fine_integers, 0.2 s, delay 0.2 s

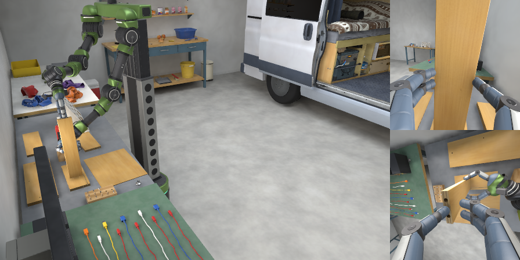R 622 368 399, 9 30 -95, -26 -92 -31, 18, tips 0 -19 145, 12 17 147, -12 17 147. L 626 374 193, 22 97 3, 97 -22 1, 66, tips 0 40 144, 12 -42 146, -12 -43 146. Base. Camera 1205 1968 1045, -63 -64 -43, -71 70 -1
62217,36756,39870,-28015,3859,-716,1842,0,-1866,14457,1152,1682,14679,-1152,1690,14671,62552,37369,19325,-13458,-10813,-13950,6567,0,4027,14434,1151,-4243,14634,-1152,-4257,14614,0,0,0

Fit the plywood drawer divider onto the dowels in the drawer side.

62005,36449,36976,-28495,3918,-498,1898,0,-1931,14747,1151,1654,14699,-1151,1662,14691,62413,37332,18004,-13634,-10862,-13798,5106,0,-725,12494,1152,-98,13438,-1151,-41,13420,0,-13,0
